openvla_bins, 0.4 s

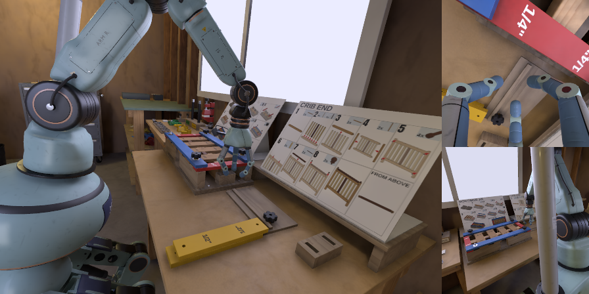R 45 79 662, -9 95 28, 89 -5 46, 41, tips 0 -29 147, 25 14 147, -24 15 146. Base. Camera 340, 8 -96 -28

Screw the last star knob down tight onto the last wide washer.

137 188 98 127 136 130 74 128 128 128 128 128 128 128 128 128 128 128 128
